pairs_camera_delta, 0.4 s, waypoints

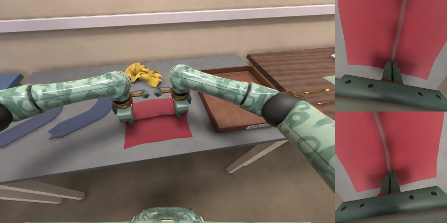R 47 12 593, 0 61 79, -18 -78 61, 2. L -161 42 569, 0 61 79, 18 78 -61, 2. Base. Head 0 52. Camera 487, 0 -62 -79

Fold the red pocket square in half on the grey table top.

R: position x=-13 y=-13 z=-63 rotation rx=-0.3 ry=+7.2 rz=+9.2 grip=-1 | L: position x=-14 y=-46 z=-36 rotation rx=-0.3 ry=+7.1 rz=+9.3 grip=+2 | base forward=+0 left=+0 turn_left=+0.0 | head pan=+0.1 tilt=+0.1
